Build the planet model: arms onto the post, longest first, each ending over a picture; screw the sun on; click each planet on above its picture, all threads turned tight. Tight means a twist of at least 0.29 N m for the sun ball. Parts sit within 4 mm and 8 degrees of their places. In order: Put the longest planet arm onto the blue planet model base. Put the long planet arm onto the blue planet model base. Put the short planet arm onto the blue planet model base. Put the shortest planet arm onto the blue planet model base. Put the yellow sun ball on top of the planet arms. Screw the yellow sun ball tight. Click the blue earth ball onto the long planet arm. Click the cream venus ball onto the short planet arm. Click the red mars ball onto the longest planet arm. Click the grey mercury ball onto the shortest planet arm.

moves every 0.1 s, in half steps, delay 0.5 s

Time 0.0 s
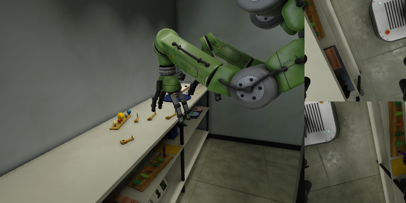C515 R560556473491600499423493563126t518426647i518574647m482574647r482426647e621526432 L511556415501599512564508423126t518574647i518426647m482426647r482574647e559524356

hold
R486504505501498499500t500506500i500494500m500494500r500506500 L483498493500496503500
R461512513504492499500t500512500i500489500m500489500r500511500e488502511 L457494485498492507500e487510512
R435520520504488499500i500489500m500489500r500511500 L429492477498488510500e476510518
R418524525504486499500t500509499i500489499m500489499r500511499e466502525 L410490473498484513500e470506521
R416522526507486499500t500506500i500489500m500489500r500511500 L398490470498482515500
R426520523507488499500t500505500i500489500m500489500r500511500 L396488467496480517500
R449514515504492499500t500506500i500488500m500488500r500512500e453528526 L397488466495480518500e474502513
R478506506501496501500t500507500i500489500m500489500r500511500 L397486466493480519500
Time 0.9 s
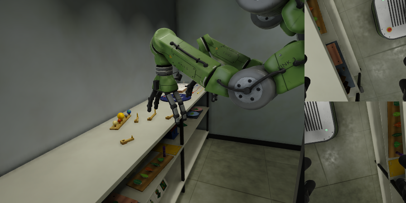C515 R553559475492600501420493559111t518437647i518564647m482564647r482436647e617526436 L503555412497599511567510427126t518574647i518426647m482426647r482574647e557525358

Rt500508500i500489500m500489500r500511500 L399486464492480518500
Rt500508500i500488500m500488500r500512500 L400484460492478518500
Rt500508500i500488500m500488500r500512500 L402486456490476519500
Rt500509500i500488500m500488500r500512500 L404486449489476521500
